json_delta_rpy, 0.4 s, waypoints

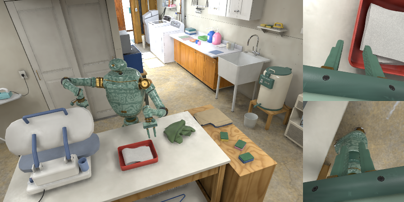R 399 -265 225, -1 0 -100, -35 -94 1, 20. L 519 377 115, 46 22 -86, 46 -89 1, 38. Base. Camera 1679 706 1162, -83 -22 -51, -21 97 -8

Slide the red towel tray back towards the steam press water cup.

{"right": {"position": {"x": 0.2, "y": 0.0, "z": -0.1}}, "left": {"position": {"x": 9.5, "y": 1.3, "z": -70.0}, "rotation": {"roll": 0.0, "pitch": 0.3, "yaw": 0.0}, "grip": 0.26}, "base": {"forward": 0.2, "left": 0.1, "turn_left": 0.0}}
